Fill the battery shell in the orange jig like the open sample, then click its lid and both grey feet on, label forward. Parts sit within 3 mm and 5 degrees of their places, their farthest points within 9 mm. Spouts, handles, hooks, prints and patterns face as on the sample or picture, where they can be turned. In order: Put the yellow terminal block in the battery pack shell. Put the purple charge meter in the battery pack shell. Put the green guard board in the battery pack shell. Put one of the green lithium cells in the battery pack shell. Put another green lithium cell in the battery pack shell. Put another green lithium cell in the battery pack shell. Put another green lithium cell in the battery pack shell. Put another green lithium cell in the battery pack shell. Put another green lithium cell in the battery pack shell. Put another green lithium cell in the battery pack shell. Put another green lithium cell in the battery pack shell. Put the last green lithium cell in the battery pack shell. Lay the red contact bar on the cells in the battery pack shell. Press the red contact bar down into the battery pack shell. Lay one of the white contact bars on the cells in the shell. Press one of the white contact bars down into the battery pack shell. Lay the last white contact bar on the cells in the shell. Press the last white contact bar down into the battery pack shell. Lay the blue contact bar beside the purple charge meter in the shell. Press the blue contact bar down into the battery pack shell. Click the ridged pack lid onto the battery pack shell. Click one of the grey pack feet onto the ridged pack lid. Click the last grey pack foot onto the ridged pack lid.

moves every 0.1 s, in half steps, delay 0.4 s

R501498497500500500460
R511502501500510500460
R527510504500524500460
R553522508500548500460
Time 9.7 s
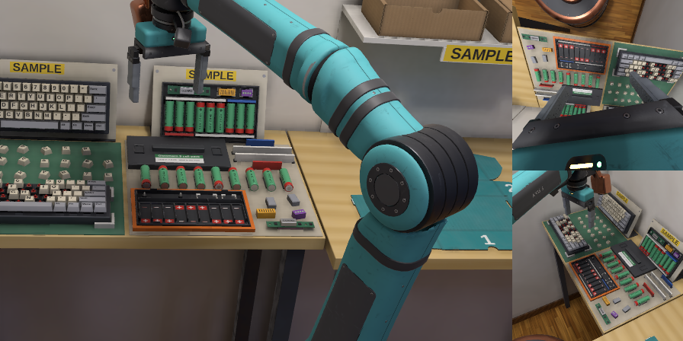C531 R480667583500600500413500451110

R579536510500572500460
R597546514500592500477
R607554517502602499500
R609560519502606499500
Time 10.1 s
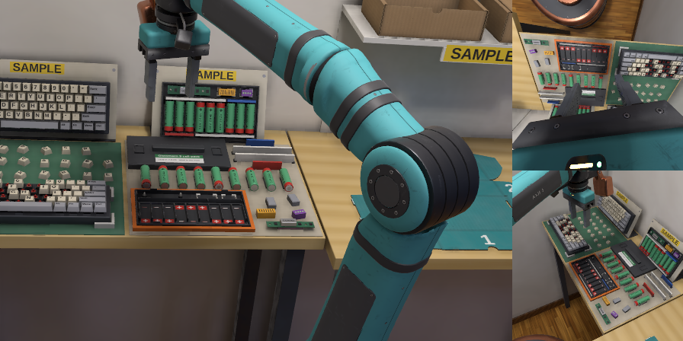C531 R482668584500600500409500459051

R609566517502608499500
R604574516500608500500
R600578516499608498500
R592586516499606498500
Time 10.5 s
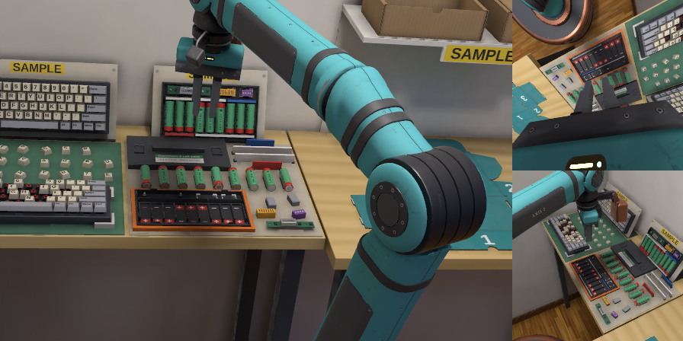C531 R499677587499600500401500514018

R585594514501602497500
R571600510501586497500
R555604507501566497500
R537594505501542497500
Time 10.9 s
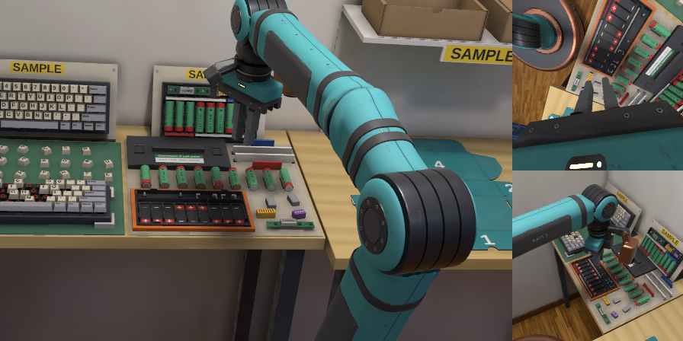C531 R517690590499600499431500573018

R521576501
R510548499
R502526499
R501512497500500500500
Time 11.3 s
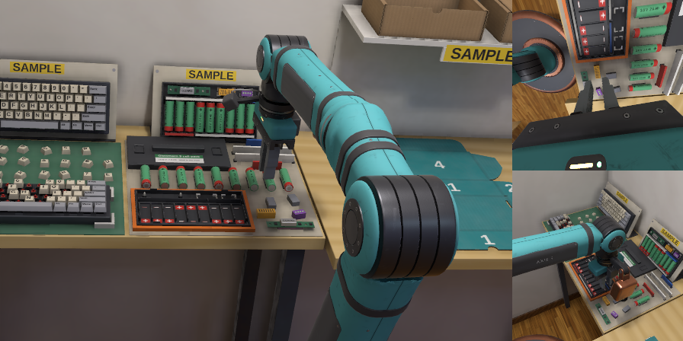C531 R529708592499600500476500597018

hold
R501500497
hold
R500498500
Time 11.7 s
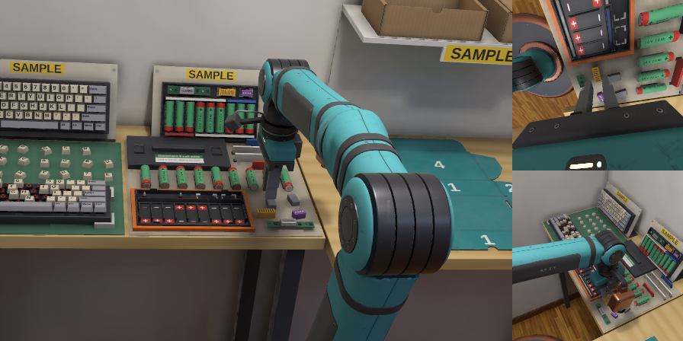C531 R531717592500600500481500598018

hold
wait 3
R501498497
R501496496
hold
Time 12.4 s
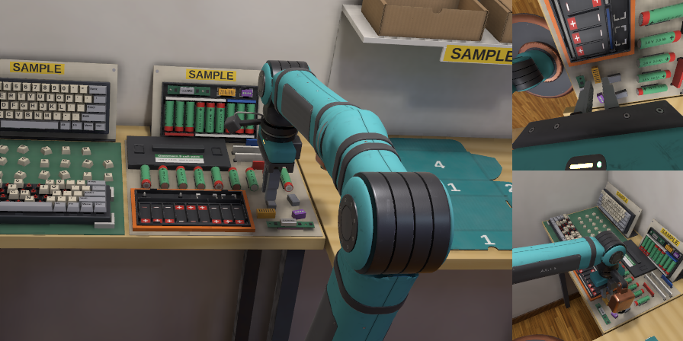C531 R531718592500600500481500598018

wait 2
R503526495500502500506
R503552495
R503558495
R501540496
R501518497
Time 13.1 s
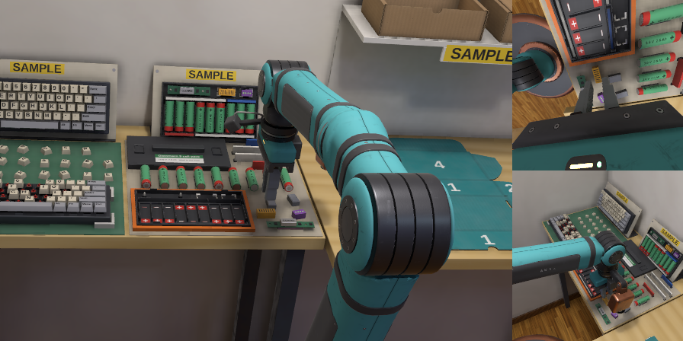C531 R531718592500600500481500598018

hold
hold
hold
hold
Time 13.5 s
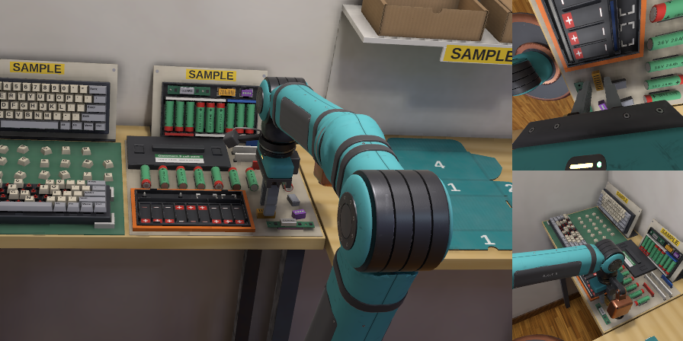C531 R531726592500600500482500598024

R501498497500500500476
hold
hold
hold
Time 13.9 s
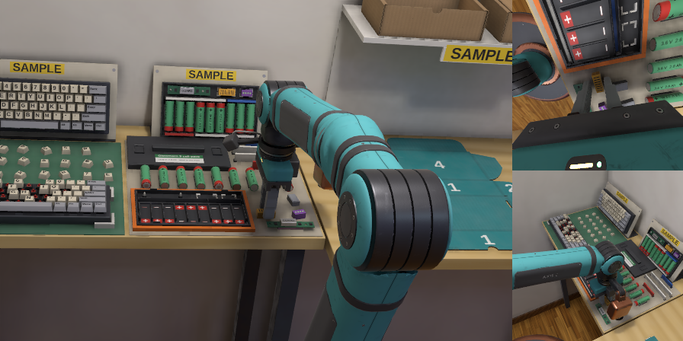C531 R531727592500600500482500598024

R499488498
R499470498
R492460501
R475466506
R449480517500502500500
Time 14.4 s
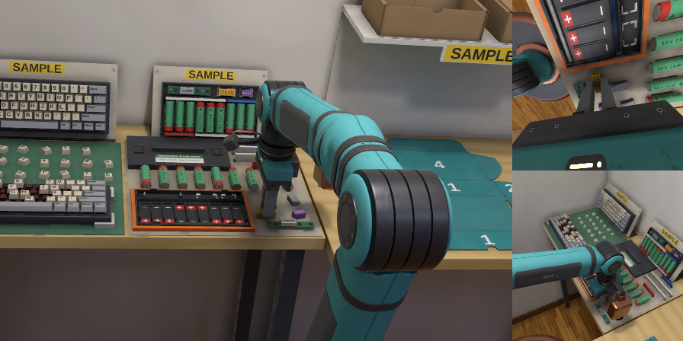C531 R531727592500600500482500598013

R420488526
R399494533498502501500
R390496536498502501500
R401502533
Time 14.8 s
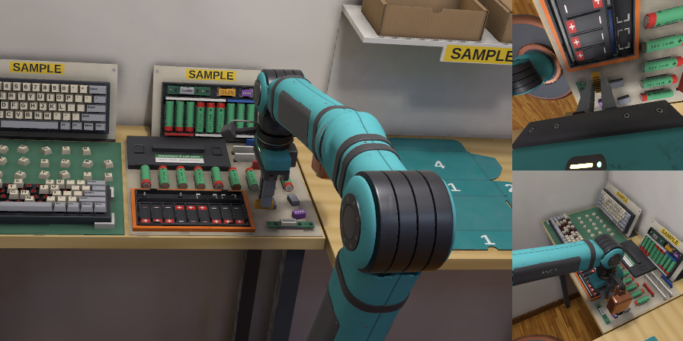C531 R529722592500600500482500598013

R422506526501502502500
R450508514
R475512506
R492512501
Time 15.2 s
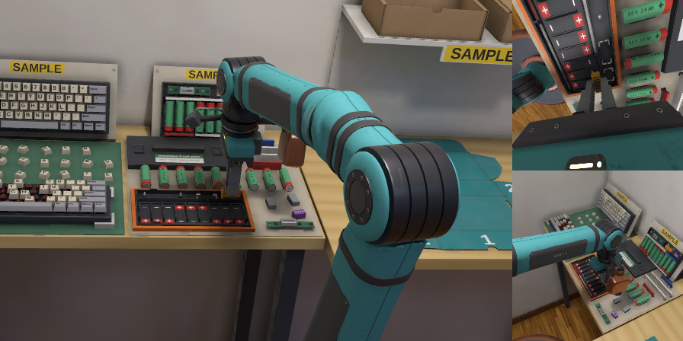C531 R509721599501600499484501599013

R500510500
R502506499
hold
hold
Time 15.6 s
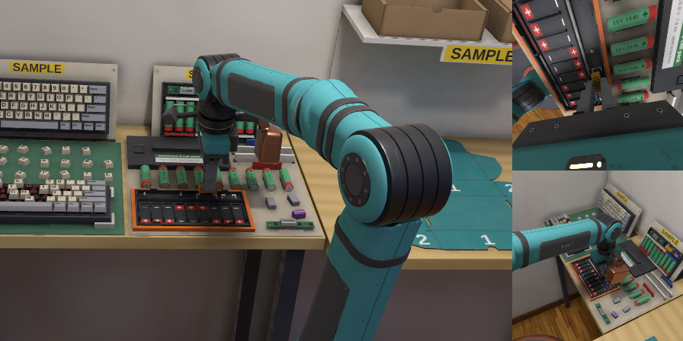C531 R502723601500600500484500599013

hold
hold
hold
hold
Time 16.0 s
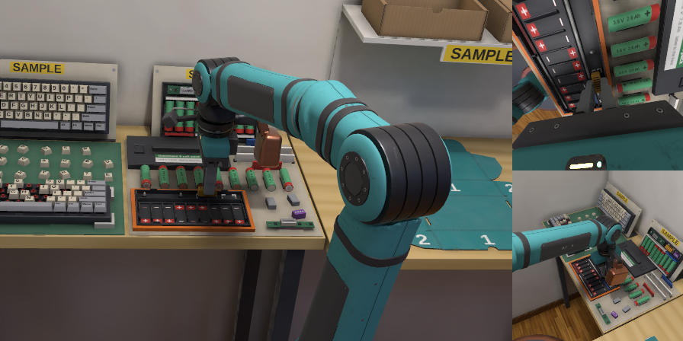C531 R502724601500600500484500599013

R500502500
R501506502
R503510501
R502510499
R501508497
R499506498
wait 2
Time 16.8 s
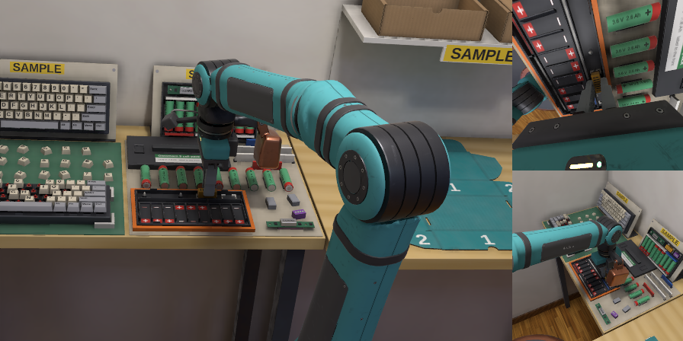C531 R502726602500600500484500599013

hold
R502500499500500500510
R502500499500500500505
hold
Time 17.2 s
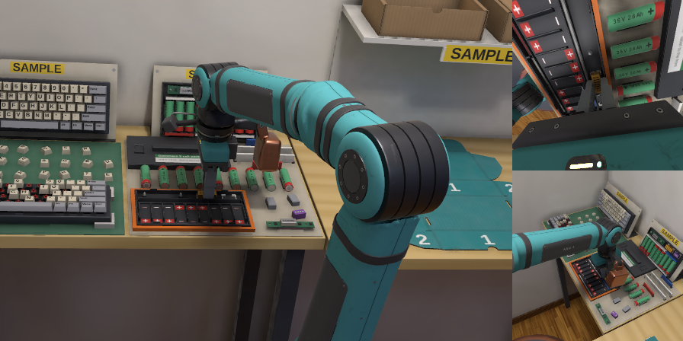C531 R502727602500600500484500599013

hold
R501488497
R501470497
R509460497500492500500
R523466494500474500500
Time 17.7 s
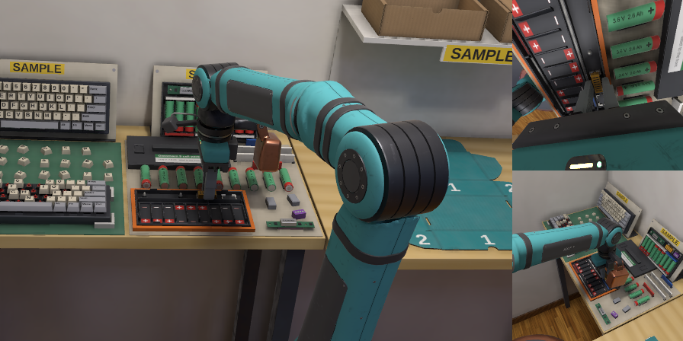C531 R503727602500600500484500599018

R546478491500448500500
R567486486500422500500
R585490483500404500500
R591494483500396500500
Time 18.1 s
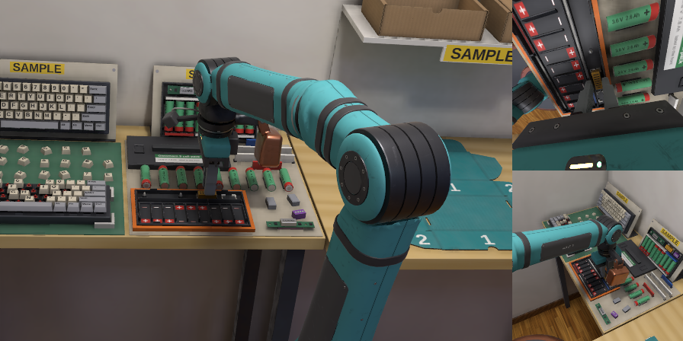C531 R503723602500600500483500599018

R591496483502396499500
R591498483502396499500
R591498483502396499500
R591500483500396500500
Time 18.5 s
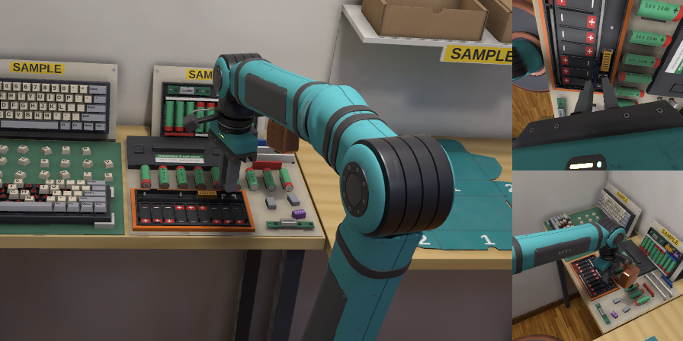C531 R513720600500600499444501583018

R589502483500396500500
R581502484499404498500
R567502486501422497500
R547504489501446497500
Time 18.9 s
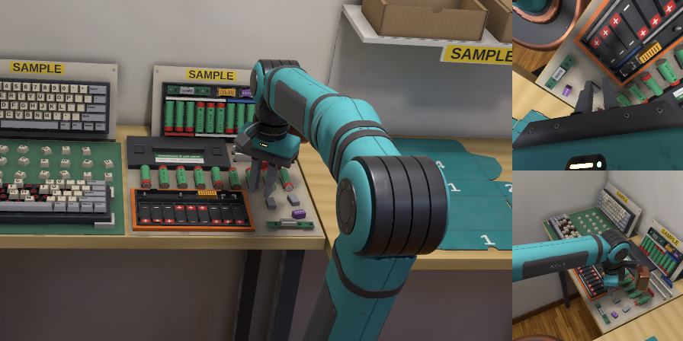C531 R530720597500600500405500532018

R525510494
R509512497500490500500
R502510499
R499506498
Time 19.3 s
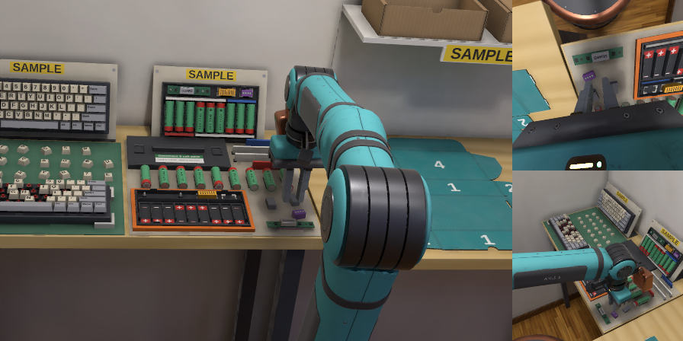C531 R544721594500600500404500473018

hold
hold
hold
R500506500500500500516
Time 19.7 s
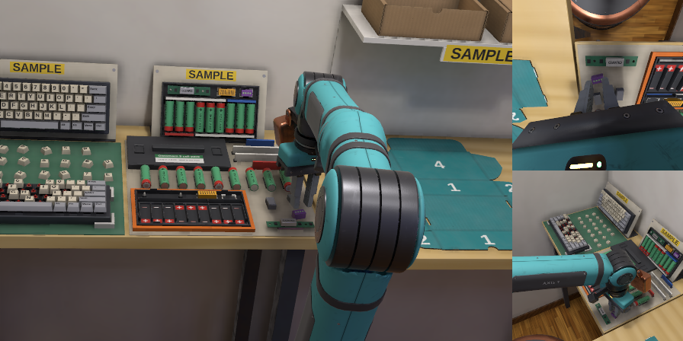C531 R547723594500600500408500462018

R500514500500498500500
R500522500
R501524497
R501518497
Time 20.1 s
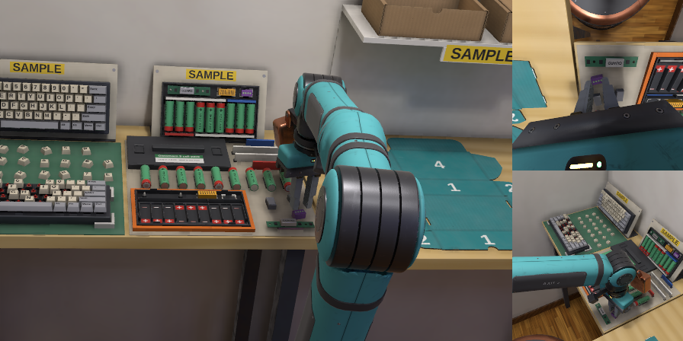C531 R547724594500600500408500462020

hold
hold
hold
R499498498500500500466
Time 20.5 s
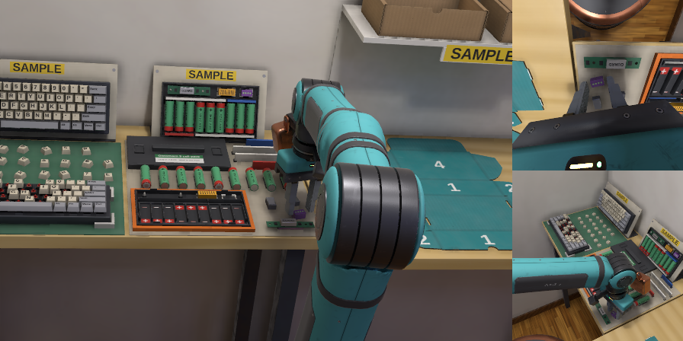C531 R547727594500600500408500461034

hold
hold
hold
R502496499
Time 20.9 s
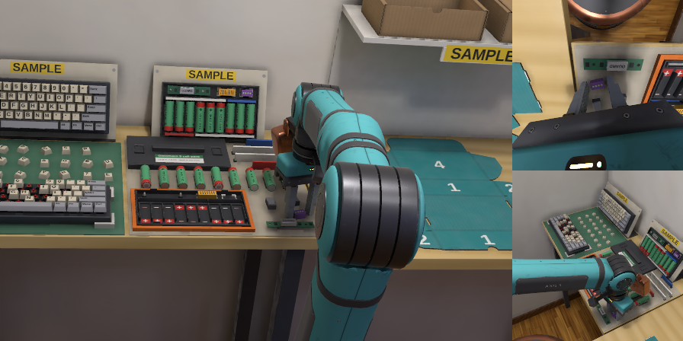C531 R547728594500600500408500461034

R502480499
R499464498
R486462502502502499500
R468472506500506500500
R442484515500512500500
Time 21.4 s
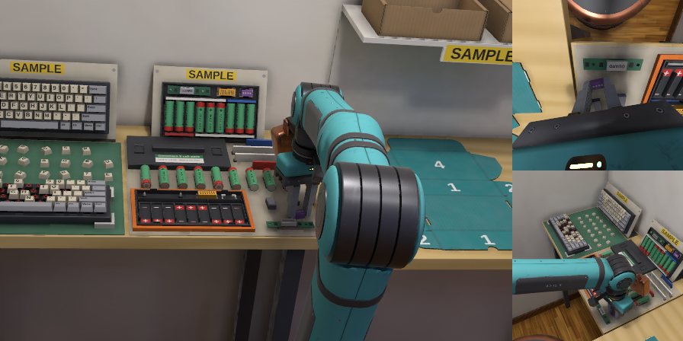C531 R547728594500600500408500461023

R422490519501516502500
R407494524501520502500
R399496527501520502500
R399498527501522502500
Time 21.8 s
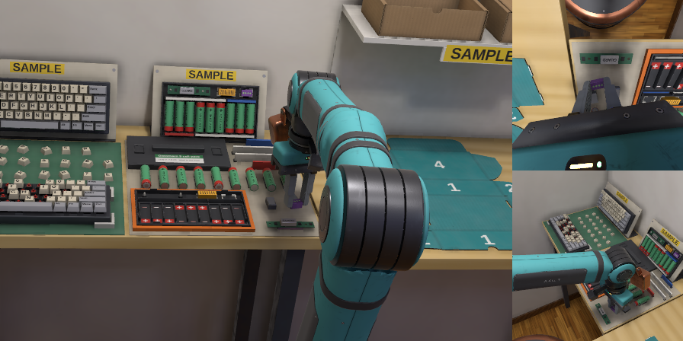C531 R542722595501600500407500464023

R405502525501520502500
R422502519501516502500
R443506512501512502500
R468510506
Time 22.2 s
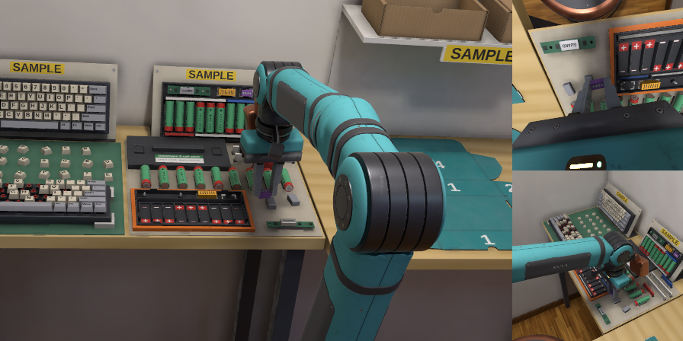C531 R527722600501600500403501474023

R488512502
R498512501
R501508497
R501504497
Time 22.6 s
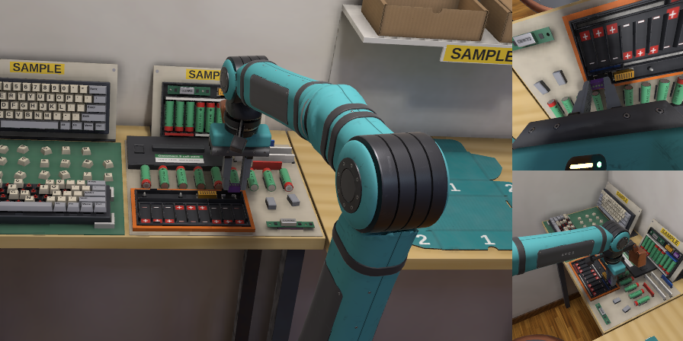C531 R514723603500600500401500484023

hold
hold
R501502497
R501506497
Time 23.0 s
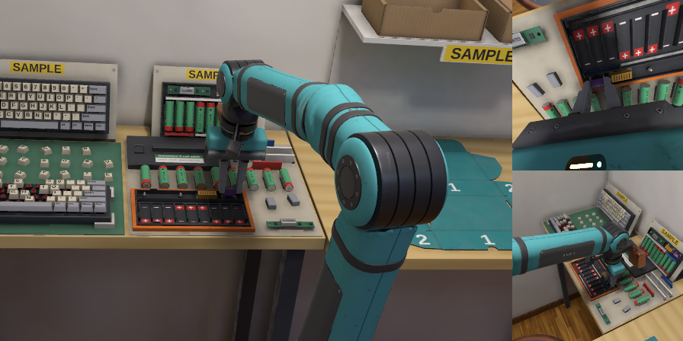C531 R513725603500600500401500485023

R501510497
R501510497
R499508498
R499506498
hold
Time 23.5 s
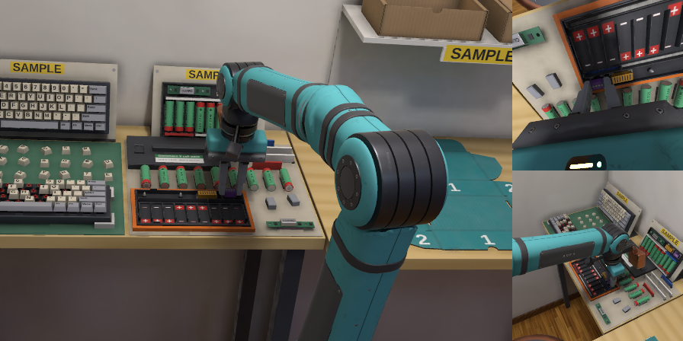C531 R513726603500600500401500485023

hold
hold
R501500497500500500510
R501500497500500500505
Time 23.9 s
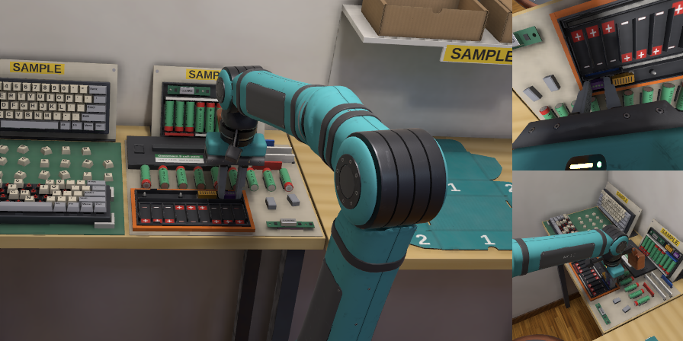C531 R513728603500600500401500485023

hold
hold
R502488499
R502470499
R507460496500492500500
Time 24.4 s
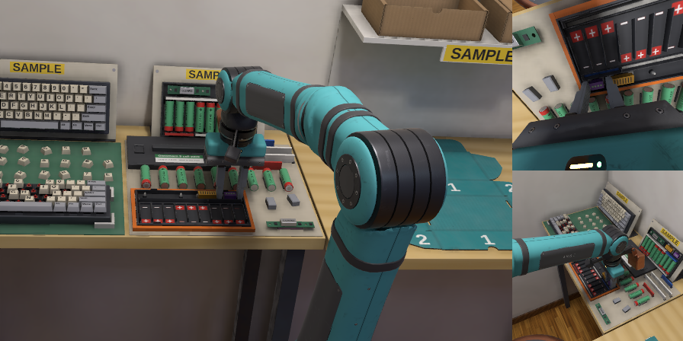C531 R513728603500600500401500485028

R515462489500478500500
R529474478500454500500
R544484469500430500500
R558488460500410500500
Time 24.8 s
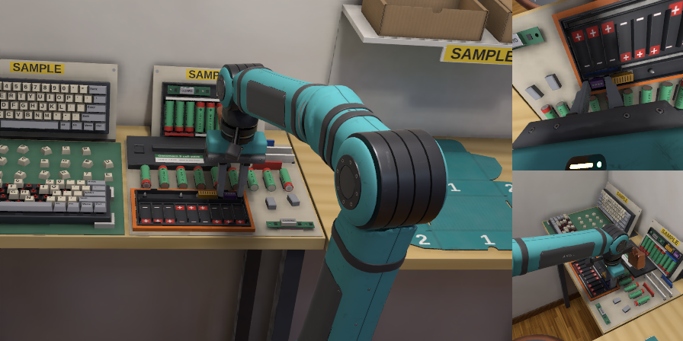C531 R513724603500600500401500484028

R567492455499398498500
R569494454499392498500
R570498452500390500500
R568500452500392500500
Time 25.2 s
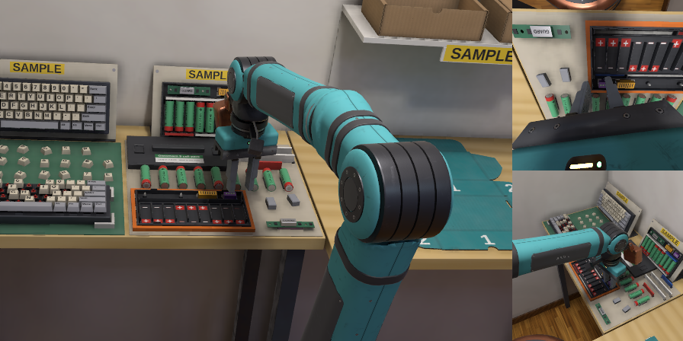C531 R520721598500600500415500448028

R567500455500396500500
R557502462499410498500
R545502470499430498500
R529506480499454498500
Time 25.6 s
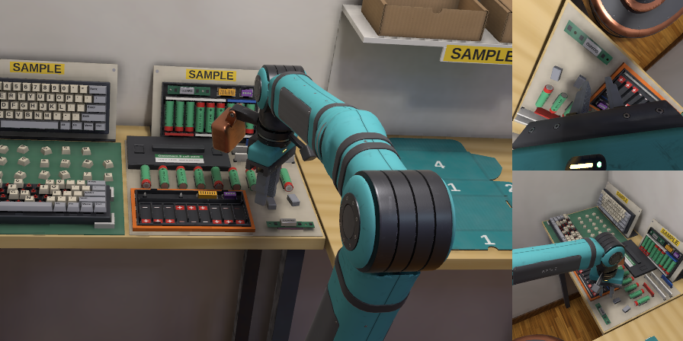C531 R531720591500600500458500409028

R515510489
R505512496
R502510499500500500500
R500506500
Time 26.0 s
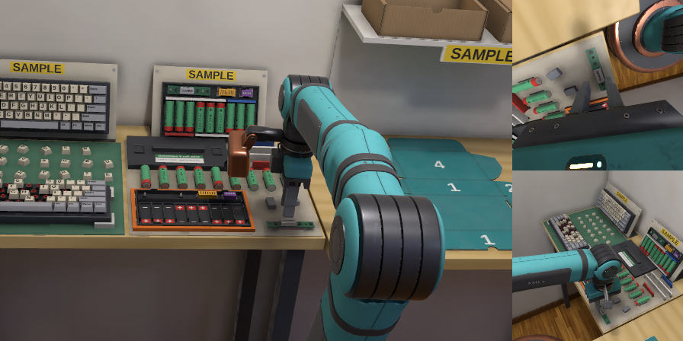C531 R541721585500600500510500400028

hold
hold
hold
R500506500
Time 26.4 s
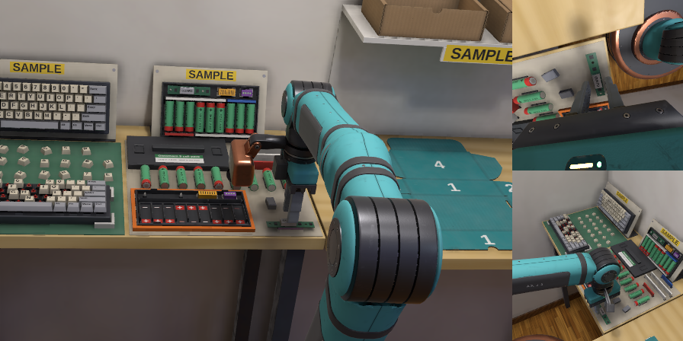C531 R542723584500600500516500401028

R501512502
R501518502
R502516499
hold
R502502499
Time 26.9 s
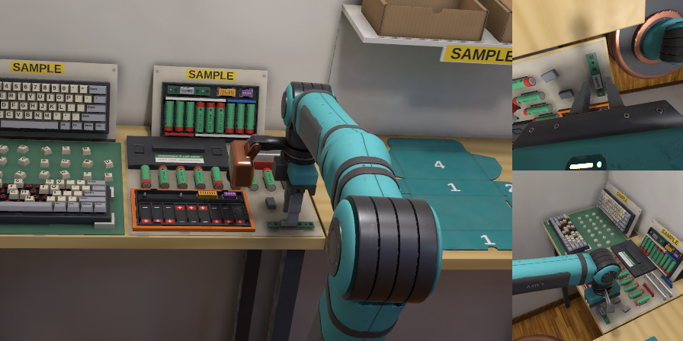C531 R542724584500600500516500401028

hold
hold
R499498498500500500472
hold
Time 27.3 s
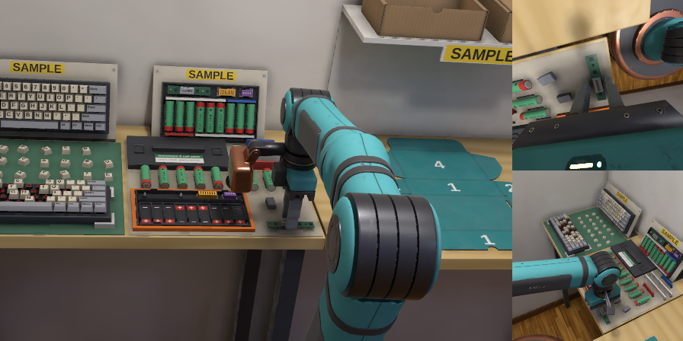C531 R542727584500600500516500401028

hold
hold
R502488499
R502470499
R492462501
